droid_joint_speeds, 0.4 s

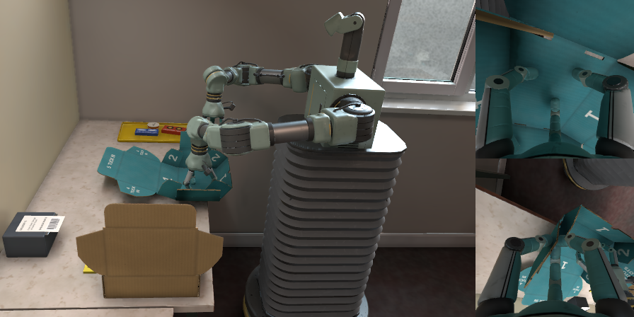R joints 74 46 -71 115 -135 119 118, 447 -202 910, 0 9 -100, 2 100 9, 3, tips 0 -12 143, 8 5 142, -6 5 141. L joints 84 11 -105 84 -120 86 99, 503 3 796, 1 -1 -100, 66 75 0, 64, tips 0 39 145, 33 -18 144, -37 -20 145. Torso joints 338. Base. Camera 547 1365 1627, -12 -88 -46, -99 9 8

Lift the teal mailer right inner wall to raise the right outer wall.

[0.06, 0.24, 0.13, -0.04, 0.22, -0.01, -0.24, 1.00, 0.000, 0.000, -0.002, 0.000, 0.000, 0.000, 0.000, 0.000, 0.000, 0.00, 0.00, 0.00, 0.01, 0.00, 0.00, 0.00, 0.48, 0.000, 0.000, 0.000, 0.000, 0.000, 0.000, 0.000, 0.000, 0.000, 0.000, 0.000, 0.000, 0.000]
